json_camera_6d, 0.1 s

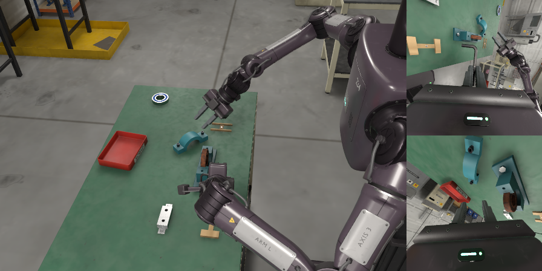R -8 -54 1466, -65 65 39, 62 75 -24, 36. L 43 121 1132, 6 -10 99, 4 -99 -10, 6. Base. Camera 1076, -4 -75 -66
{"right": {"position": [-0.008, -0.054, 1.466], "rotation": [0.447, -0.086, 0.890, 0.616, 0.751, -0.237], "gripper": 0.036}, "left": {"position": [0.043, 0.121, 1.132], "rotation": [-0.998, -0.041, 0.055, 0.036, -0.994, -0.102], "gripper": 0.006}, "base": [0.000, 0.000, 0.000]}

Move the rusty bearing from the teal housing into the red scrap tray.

{"right": {"position": [0.010, -0.038, 1.433], "rotation": [0.275, -0.204, 0.939, 0.529, 0.848, 0.030], "gripper": 0.036}, "left": {"position": [0.043, 0.121, 1.132], "rotation": [-0.998, -0.041, 0.054, 0.035, -0.994, -0.103], "gripper": 0.000}, "base": [0.000, 0.000, 0.000]}
